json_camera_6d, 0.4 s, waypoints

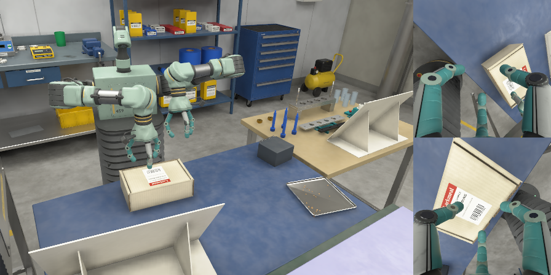R -222 80 1169, -3 89 45, -42 -42 81, 74, tips 0 -46 146, 40 22 146, -38 22 146. L -95 -17 1282, 10 98 17, 40 12 -91, 72, tips 0 45 146, 38 -22 147, -38 -22 146. Base. Camera 764, 4 -88 -47
{"right": {"position": [-0.222, 0.080, 1.169], "rotation": [-0.909, 0.166, -0.382, -0.415, -0.418, 0.808], "gripper": 0.074, "thumb": [0.000, -0.046, 0.146], "index": [0.040, 0.022, 0.146], "middle": [-0.038, 0.022, 0.146]}, "left": {"position": [-0.095, -0.017, 1.282], "rotation": [0.911, -0.157, 0.380, 0.400, 0.119, -0.909], "gripper": 0.072, "thumb": [0.000, 0.045, 0.146], "index": [0.038, -0.022, 0.147], "middle": [-0.038, -0.022, 0.146]}, "base": [0.000, 0.000, 0.000]}

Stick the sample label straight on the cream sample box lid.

{"right": {"position": [-0.305, 0.065, 1.124], "rotation": [-0.909, 0.166, -0.382, -0.415, -0.420, 0.807], "gripper": 0.074, "thumb": [0.000, -0.045, 0.146], "index": [0.039, 0.023, 0.146], "middle": [-0.039, 0.022, 0.146]}, "left": {"position": [-0.096, -0.024, 1.277], "rotation": [0.911, -0.157, 0.380, 0.400, 0.119, -0.909], "gripper": 0.074, "thumb": [0.000, 0.045, 0.146], "index": [0.039, -0.022, 0.147], "middle": [-0.039, -0.023, 0.146]}, "base": [0.000, 0.000, 0.000]}
